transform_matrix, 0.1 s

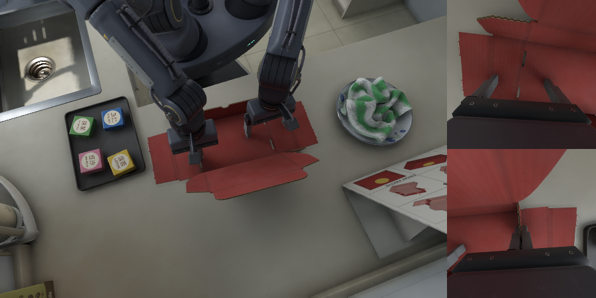R 423 -348 24, 17 -8 -98, -41 -91 0, 2. L 471 -146 16, 10 -4 -99, -34 -94 0, 100. Base. Camera 659 -453 748, -27 22 -94, 63 78 0
right matrix: 0.897 -0.409 0.169 0.423 -0.402 -0.912 -0.077 -0.348 0.186 0.001 -0.983 0.024; gripper: 0.002
left matrix: 0.936 -0.337 0.101 0.471 -0.335 -0.942 -0.037 -0.146 0.108 0.001 -0.994 0.016; gripper: 0.100
base: 0.000 0.000 0.000

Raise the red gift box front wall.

right matrix: 0.873 -0.408 0.268 0.422 -0.391 -0.913 -0.119 -0.348 0.293 -0.001 -0.956 0.016; gripper: 0.000
left matrix: 0.934 -0.343 0.096 0.469 -0.342 -0.939 -0.035 -0.145 0.102 0.000 -0.995 0.005
